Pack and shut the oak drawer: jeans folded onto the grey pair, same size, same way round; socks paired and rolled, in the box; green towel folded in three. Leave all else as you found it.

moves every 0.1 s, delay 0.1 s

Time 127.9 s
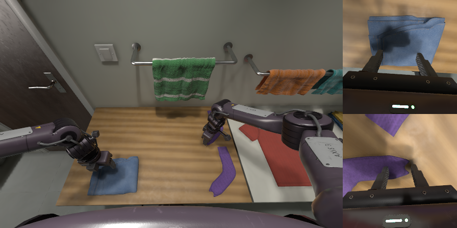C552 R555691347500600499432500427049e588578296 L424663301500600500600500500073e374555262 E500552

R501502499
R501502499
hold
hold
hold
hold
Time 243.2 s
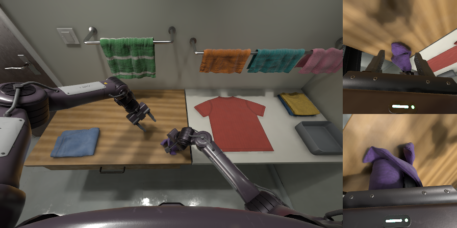C552 R500684343469589533435455561015e568621254 L471660355546588486569474568065e413560303 E500552

hold
hold
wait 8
R501499499
R502499499
hold
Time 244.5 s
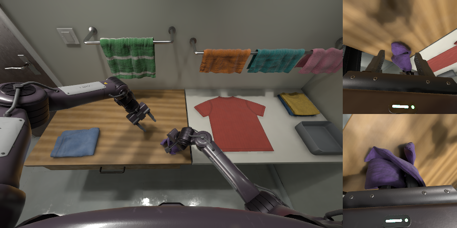C552 R500684343469589533435455561022e568621254 L471660355546588486569474568065e413560303 E500552

hold
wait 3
R500500499500500500497
R499503500
R498505502
R498506502500500500490
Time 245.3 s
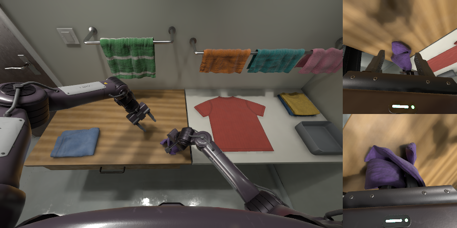C552 R500685344469589533435455561019e568621255 L471660355546588486569474568065e413560303 E500552

R498506501
R499504500500500500510
hold
R500499499
R500499499500499501504
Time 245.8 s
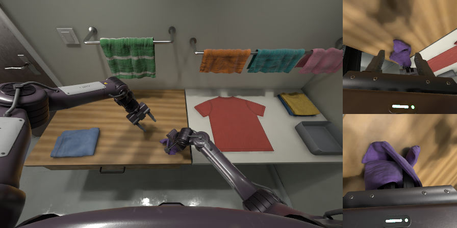C552 R499687344469589532435455561019e567620255 L471660355546588486569474568065e413560303 E500552

hold
R501499499500500500500
hold
hold
hold
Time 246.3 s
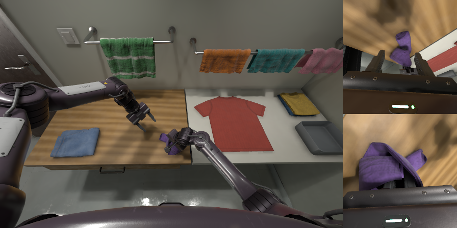C552 R499687344468589532435455561015e567620255 L471660355546588486569474568065e413560303 E500552

R500499499500500500495
hold
hold
hold
R501499499501500500497
hold
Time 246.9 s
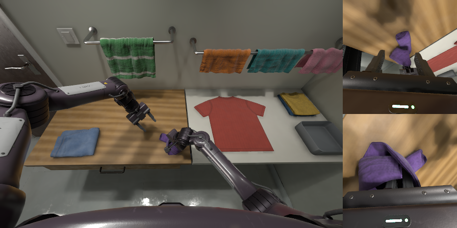C552 R499687344468589532435455561003e567620255 L471660355546588486569474568065e413560303 E500552

R501500499500500500505
hold
R500499499500500500495
hold
hold
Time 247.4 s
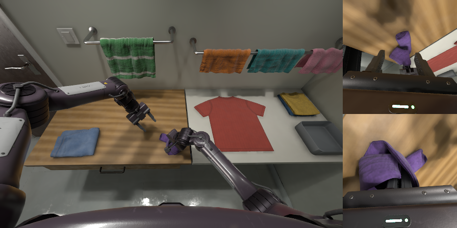C552 R499687344468589532435455561005e567620255 L471660355546588486569474568065e413560303 E500552

hold
hold
hold
R500499500500497499500
R500498500501491496500 L500499498501500499500
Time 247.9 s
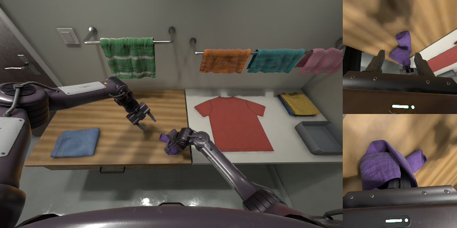C552 R499687344468589532434455561002e567620256 L471660355546588486569474568065e413560303 E500552

R499496500501486493500 L499499498
R499495500501484493500 L497499498501500499500
R499493500502484493500 L496498499502500499500
R499492500502485493500 L495498498502500499500
R499491500501485493500 L494498497501500498500
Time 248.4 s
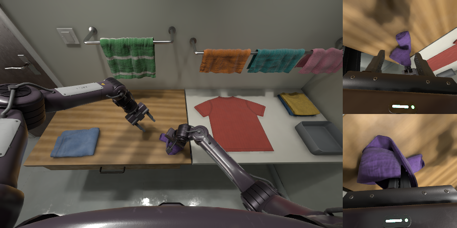C552 R498685345472592527416463539002e567618263 L469660355548587488568471567065e410560301 E500552

R498491500501485493500 L493498497501500498500
R499491500501485493500 L491498497501500499500e496495498
R499489500501485493500 L490497497501500499500e495496498
R498488500501484493500e495491518 L490497497502500499500
R498489500502484493500 L489497497502500499500
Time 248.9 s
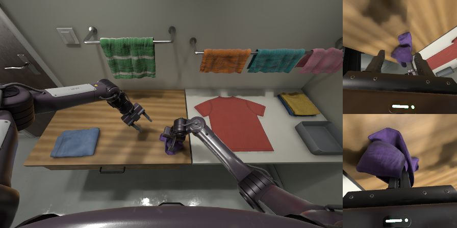C552 R497680345477595521404474513002e564614270 L465659354550586490567468567065e405558299 E500552

R499488500502485493500 L488497497
R499487499501485495500 L486497497501500499500
R498485500501484496500 L485497496501500498500
R498484500501484496500 L485497496501500498500
R497483500501484496500 L485497496502500499500
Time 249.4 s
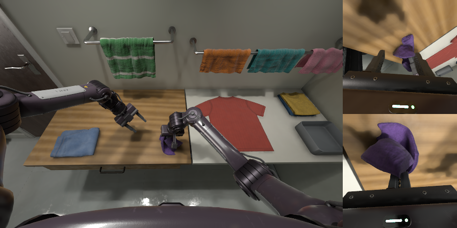C552 R496673346481597518403485483002e562611277 L457658353553585492567465566065e399557295 E500552

R498482500501484496500 L484497495502500499500
R498479500501484496500 L482496495501500499500
R498478499501484496500 L482496495501500499500
R497478500501485497500e497483520 L482497496501500499500
R496477500502485497500e507471530 L482497496501500499500
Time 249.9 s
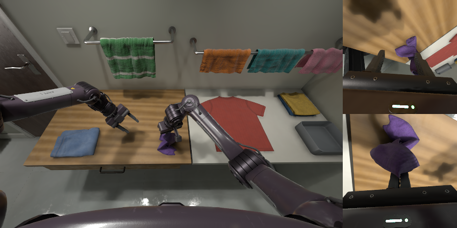C552 R494663346484598515412492454002e559605285 L447657351555584494566461565065e394556290 E500552

R498477500501486496500e515457539 L483496496501500499500
R500476500500486496500e514452537 L481496495501500499500
R500474499500485496500e508453530 L479496495501500499500
R498473499501484496500e503455524 L479496495502500499500
R498475499501486497500e499463518 L481497495
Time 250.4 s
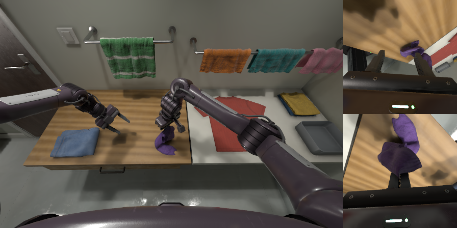C552 R493650346487598513428499431002e565581301 L436655349556582496565459564065e389554285 E500552

R500485499500492498500e498479509 L490497496
L498498498
hold
hold
hold
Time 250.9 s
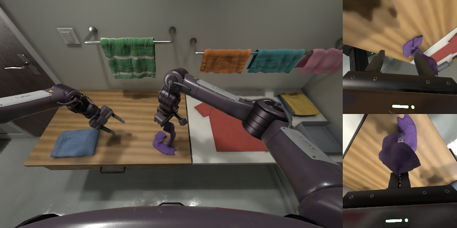C552 R492645347488599512435501424002e565576304 L432655349557582497565458564065e388554284 E500552

hold
hold
R501499497
hold
hold
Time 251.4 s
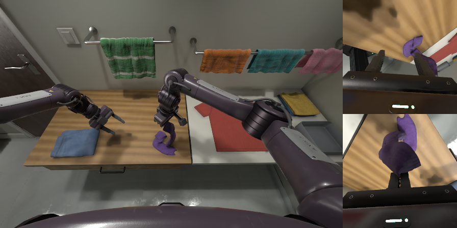C552 R492645346488599512435501424002e565577304 L432655349557582497565458564065e388554285 E500552

hold
hold
hold
hold
hold
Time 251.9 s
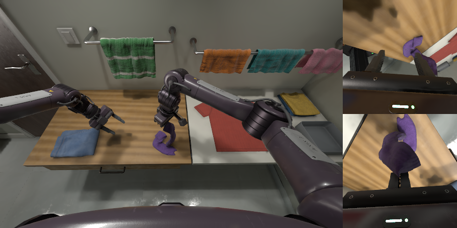C552 R492645346488599512435501424002e565577304 L432655349557582497565458564065e388554285 E500552

hold
hold
hold
hold
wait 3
R506491496500494499500e503484506 L503500499500500502494
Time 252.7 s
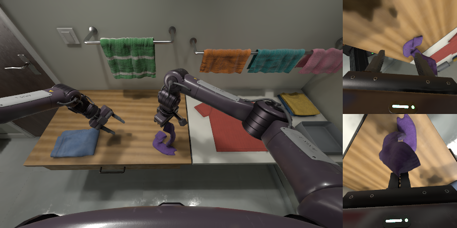C552 R492645346488599512435501424002e565577304 L432655349557582497565458564065e388554285 E500552

R511483493499487497500e506469510 L506501499500499504488
R514479492498485496500e506465509 L508502498500499505500
R514480491497486496500e503468507 L508502498500499505483
R513482491497486496500e503469505 L508503499500499505500
R513484491497485495500e501473503 L508503499500498506487
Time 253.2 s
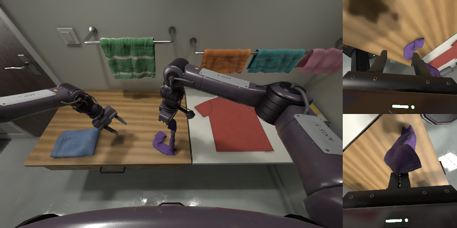C552 R498635343492600506457502410002e569559308 L435657349550587497567464565048e389553286 E500552

R513485491498485495500e500476502 L509504499500498506500
R513487491498485496500e500478502 L510504499500499505494
R513490491497486496500e499478501 L510504498500499505500
R513492491497486496500e500479501 L511504498500498505494
R512494492499485498500e502482499 L511504499500499505500
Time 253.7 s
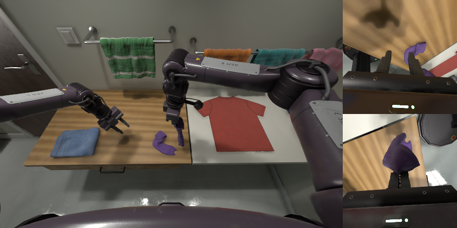C552 R505629338499600500483500401002e571547308 L440659349541591499568471567030e391553288 E500552

R512497492500484499500e505483498 L511505499500499506497
R512498492500484500500e507484497 L512505499500498506500
R512497493500485501500e508482496 L513504499500498505497
R511497492500485500500e506481496 L513505498500498505500
R511497492500485500500e504482496 L514506498500498506500
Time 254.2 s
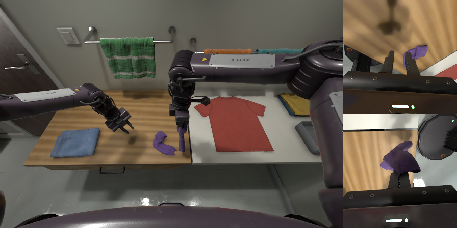C552 R510628335500600500513500401002e575537306 L446663349531595499569478569024e396554292 E500552

R511497492500485500500e504481495 L515506499500498506500
R512498492500485500500e505484495 L516507499500498505495
R511498492500485500500e505490496 L515507498500498505500
R507499495500491500500e503496498 L509503498
L503500499
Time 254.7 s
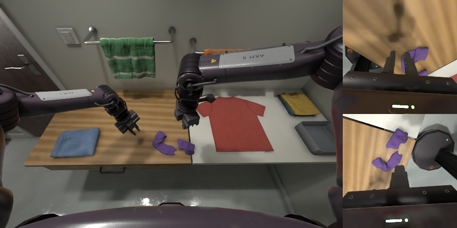C552 R515627331500600500538500407000e578530304 L453666348523597500568484571019e402556297 E500552

hold
L500499499
hold
hold
hold
hold
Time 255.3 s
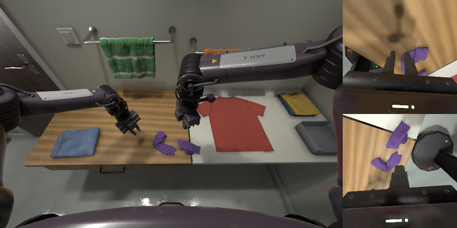C552 R515627331500600500537500407000e578529304 L453666348523597500568484571019e402556297 E500552

R508509499500494500510 L511505498500499502497
R515519499500489500516 L522510498500499504496
R518522500500488500500 L527512498500499505500
R518522501500488500524 L526511498500498505500
R516521500500487501500 L523511498500498504500
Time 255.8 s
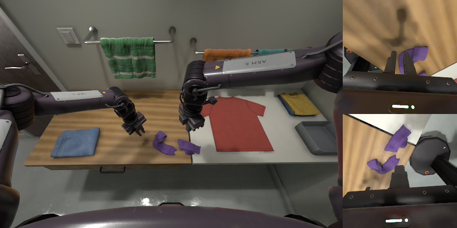C552 R521635332501600500551499414011e581533303 L462671348517598500568488573015e411559302 E500552

R514521499500487501514 L521510498500498504496
R513521499500488500500 L519509498500498504500
R512521500501488500508 L517508498500499504500
R510521500501488500500e498507502 L515507498500499504500
R510521500500488500500 L513506499500498504497
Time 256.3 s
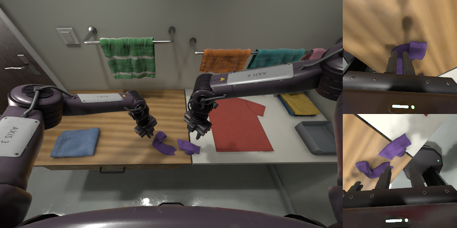C552 R529648332500600500572500430040e584537303 L473677348509600500566494575011e422564306 E500552

R508520501500489500500 L510505499500498504500
R507521500500491500500 L508504498500499505500
R506521500500491500500e500516502 L506502498500499505500
R507521500501491500503e502519501 L503500499500498504500
R507521500501492500500e499519501
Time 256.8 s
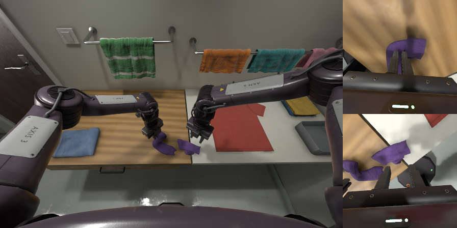C552 R532659333500600500583500444040e584544304 L477679348501600500564499577006e431566307 E500552

R506521499500492500500e499518501 L499499499
R504520500500491500500e497517501
R504520500500491500505e497518501
R504521500500491500500e498522500
R503521500501492500500e499523499
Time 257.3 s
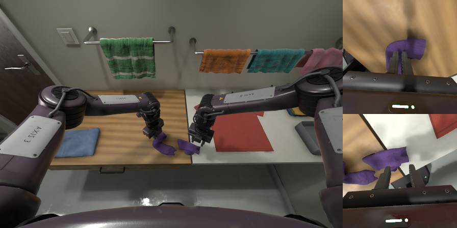C552 R535671333500600500591500458040e584554304 L477679348500600500563500577006e431566307 E500552

R502520500501492500500e499522498
R502518500500492500500e499520497
R501511499500495500500
hold
hold
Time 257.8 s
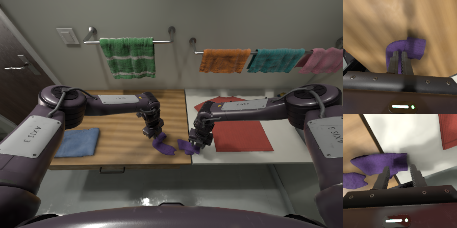C552 R536680334500600500595500470045e584562303 L477679348500600500563500577006e431566307 E500552

R499499499
hold
hold
L499500499
R499500500
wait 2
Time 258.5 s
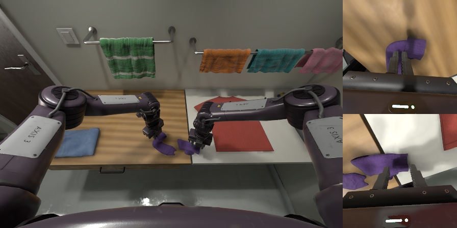C552 R536680334500600500595500470045e583562303 L477679348500600500563500577006e431566307 E500552

hold
R500504498501500502496 L499505498
R500509498501500503492 L499511498502500499500
R501511498501500503500 L499514498502500498500
R500511499501500504487 L499514498502500498500
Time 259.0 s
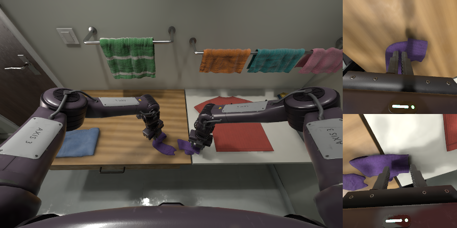C552 R536684334497600501595504470037e585564302 L477683347502600502564498577006e431569306 E500552

R500511499501500504500 L498514499503500498500
R500511499501500503500 L498513498
R500509499501500502500 L499510498501500499500
R500508499 L500507498501500499497
R500507499 L500506499
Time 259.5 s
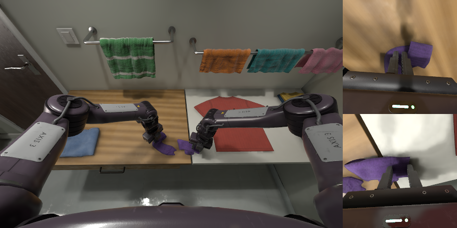C552 R536690334492600502595509470032e586568301 L477690347504600505563494577006e430573305 E500552

R499506499 L499505500
L500503499500500500508
R500503499500500500495e498508499 L500502499500500500510
R499503499e499506499 L501502501500500500514
R498503499500500501490 L502502502500500500523e510500502
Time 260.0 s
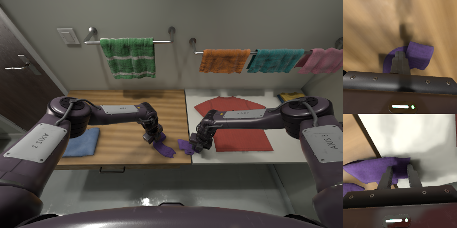C552 R536690335492600503595508470032e585569301 L477691348504600505563493577000e431574306 E500552

R497503500500500501490 L503501503e511500502
R497503500500500500490 L503502503500500501524
R496503499500500500497 L503502502
R496503499500500501490 L503501503500500500526
R496503499500500501490 L502502502
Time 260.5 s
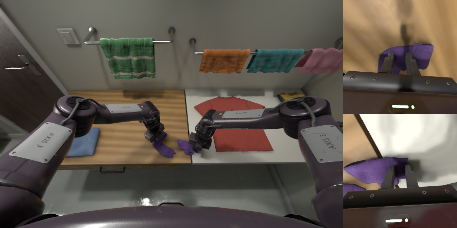C552 R535691335492600503595508470022e584570302 L479691351504600505563494577039e435573306 E500552

R496503499 L502502502500500500509
R496503499 L503502502
R496503499500500500492 L503502502500500499509
R496502499500500500496 L503501503
R497502499 L503502502500500500509
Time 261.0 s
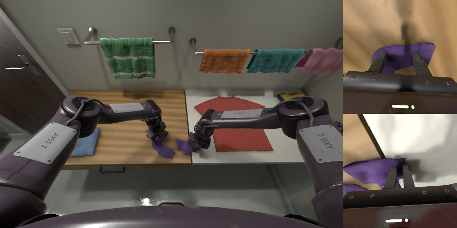C552 R534691335492600503595508470012e583570302 L480691352504600504563494577058e438574306 E500552

R497502499 L503502503
R497502499500500501495 L503501502501500500509
L504501503501500499500
R499502499 L503502502501500499508
L504501502
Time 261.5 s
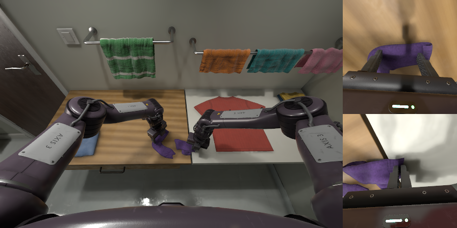C552 R533691336492600503595509470000e583570302 L482691355503600504563494577084e442575306 E500552

R499502499 L503502502500501499509
L504502503
L503501502501500500509
L503501503
L503501503501500499508
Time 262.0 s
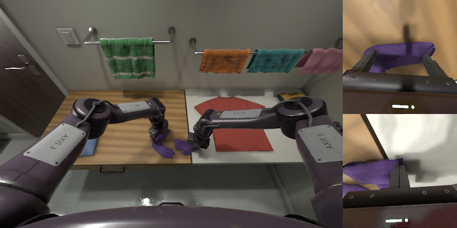C552 R533691336491600503595509470000e583570302 L483690356503600504564495577102e445575306 E500552

L503501503
L503501502
R499500499
R498497499
R496494499 L499495499500500500500
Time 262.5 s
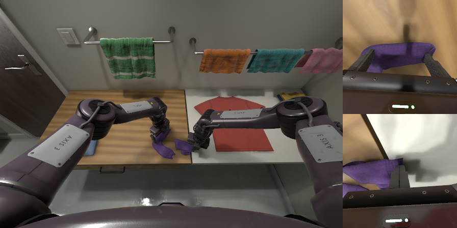C552 R532691335491600503595509470000e583570302 L485690358503600504564495577110e447576305 E500552

R496491499 L497489499
R495488499 L496485498499500500500
R494486498 L496484498499500501500
R494486499 L497484498499500501500
R495486499 L496485498498500501500
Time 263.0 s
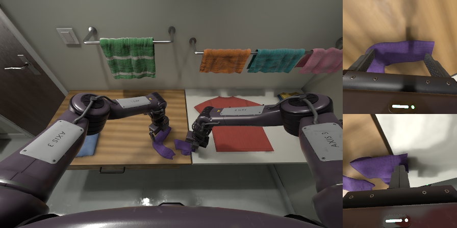C552 R530685335491600503595509470000e584567302 L483683357502600502564497577110e444571307 E500552

R495487499 L496486498498500502500
R495489499 L497486498
R497493499 L498491497
hold
R500499499 L499499498499500500500
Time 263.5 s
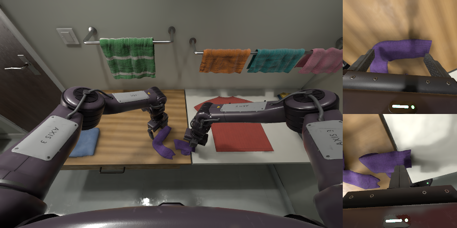C552 R528680335491600503595509470000e584565302 L482678357500600500564500577110e442568308 E500552

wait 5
L499499498
hold
L499499498
hold
hold
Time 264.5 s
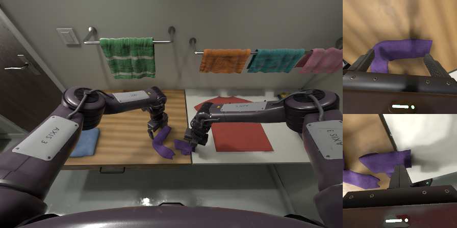C552 R528680335491600503595509470000e584565302 L482678357500600500564500577110e443568308 E500552

R499500498500492500509 L490496498500500500495
R498501496500485499515 L480493498500500500489
R497501496500482499500 L476492498
R498501496500482500519 L476492498500500500491
R499500497500482500500 L477492498
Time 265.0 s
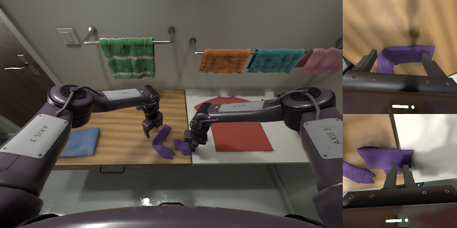C552 R528681334492600500599508494023e583563303 L473675357500600500564500577094e434565308 E500552

R499501496500482500508 L478492498500500500494
R498501496500482500500 L479492498
R499501496500483500507 L479492498500500500495
R499501497500483500500 L479492498e488492498
R499501497500482500508 L480493498500500500494e489493498
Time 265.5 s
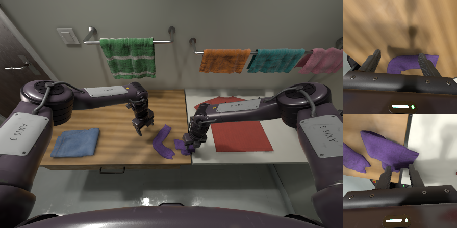C552 R527682332492600497596508528038e579561305 L461671356500600500564500577083e424560307 E500552

R499501496500482500500 L482493498e490493497
R499501496500484500500e495503501 L483493498500500500495e491496498
R500504497501490500500e496507500 L484493499e492497498
R501508498e494508501 L486495498500500500494
R500509499e494509500 L488495499
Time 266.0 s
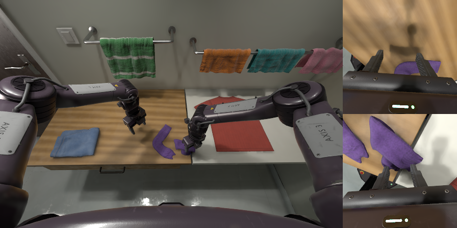C552 R527684331493600496587508549046e577562305 L452668356500600500564500577066e417557305 E500552

R500509499 L489496499500500500495
R500508499 L491496499
R500508498e496511499 L493497498500500500494
R500507499e497510499 L495497498
R501506499e497508499 L497498498
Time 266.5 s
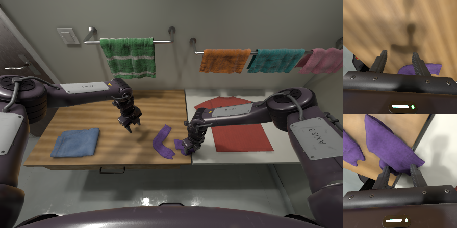C552 R527689331493600496587508549046e576567305 L448667356501600500564500577055e413555303 E500552

R501505500500500500500
R501505499
R500503498
R500503498500500500508
R502503499
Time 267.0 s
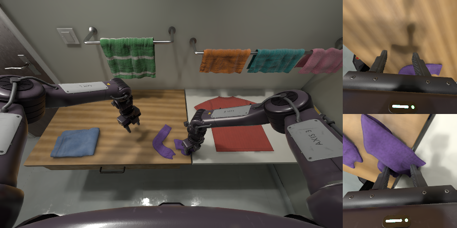C552 R527690332494600497587507549046e575568305 L447667356501600500564500577055e413555304 E500552

R504502500500500499516
R505502501
R505503501500500500511
R506503501501500500500
R507503501501500499509
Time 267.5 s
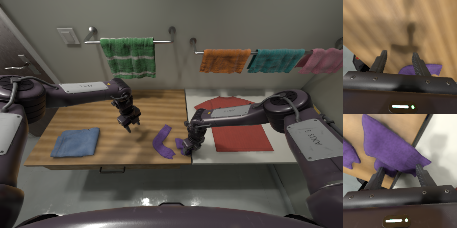C552 R528690333495600498587505549069e576568305 L448667356501600500564500577055e414556304 E500552

R507502501
R506502501499500500508
R507502501
R506502500500500500509
R506502500
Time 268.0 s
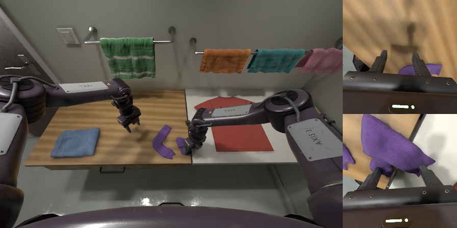C552 R531690334497600498587503549094e576567305 L447667356501600500564500577055e414555304 E500552

R506502500500500500508
R507502500e502505498
R506501500e503505498
R504496499500500500500e503502499
R502491499500500499500e505499498
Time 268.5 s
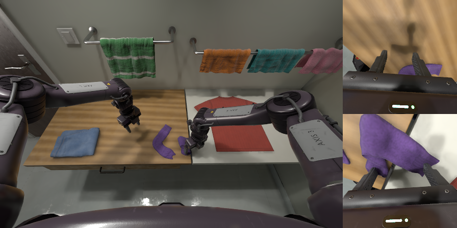C552 R533690335498600499587502549102e578568304 L447667356501600500564500577055e413555303 E500552

R502489499501500499500e504500499
R501489499501501498490e503499499
R501490499501507499493e501500500
R501492501500513500486
R503494501500516500500 L500499499
